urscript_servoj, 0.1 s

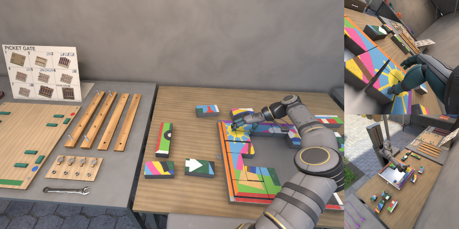R joints 52 69 52 53 -1 88 -106, 522 -121 75, 0 22 -98, 4 97 22, 66, tips 13 1 105, 18 80 105, 3 80 105. Torso joints 496. Base. Camera 21 163 670, 70 5 -71, 7 -100 0
servoj([0.9104, 1.2089, 0.9128, 0.9325, -0.0161, 1.5324, -1.8549])
rq_move(45)
set_thumb([0.013, 0.001, 0.105])
set_index([0.018, 0.080, 0.105])
set_middle([0.003, 0.080, 0.105])
set_torso([0.496])
set_base([0.000, 0.000, 0.0000])

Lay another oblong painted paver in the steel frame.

servoj([0.9499, 1.0720, 0.9211, 1.1927, 0.0545, 1.1864, -1.6504])
rq_move(35)
set_thumb([0.013, -0.002, 0.104])
set_middle([0.003, 0.081, 0.105])
set_base([0.000, 0.000, -0.0002])
